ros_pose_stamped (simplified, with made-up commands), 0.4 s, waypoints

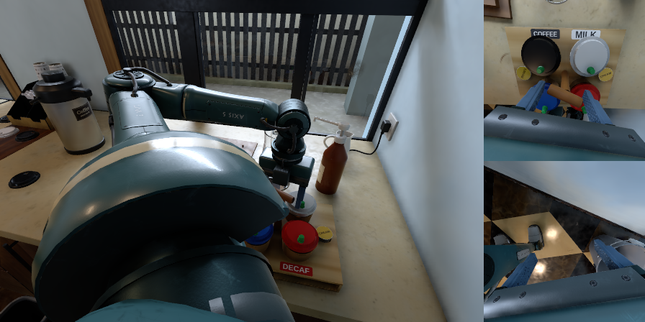R 91 -360 488, 0 -1 -100, 2 -100 1, 110. L 284 419 1019, 0 0 -100, 72 -70 0, 73. Base. Head 70 36. Camera 59 82 1419, 28 76 -59, 94 -34 0
right_pose: {position: {x: 0.0910, y: -0.3597, z: 0.4880}, orientation: {x: 1.000, y: 0.010, z: 0.001, w: 0.007}}
right_gripper: {position: 0.1100}
left_pose: {position: {x: 0.2835, y: 0.4186, z: 1.0186}, orientation: {x: 0.921, y: 0.389, z: 0.001, w: 0.000}}
left_gripper: {position: 0.0729}
base: {forward: 0.0000, left: 0.0000, turn_left: 0.000}
head: {pan: 1.221, tilt: 0.637}

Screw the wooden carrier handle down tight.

right_pose: {position: {x: 0.0911, y: -0.3596, z: 0.4879}, orientation: {x: 1.000, y: 0.010, z: 0.001, w: 0.007}}
left_pose: {position: {x: 0.2839, y: 0.4186, z: 1.0190}, orientation: {x: 0.673, y: 0.739, z: 0.002, w: 0.000}}
base: {forward: 0.0001, left: 0.0000, turn_left: 0.000}
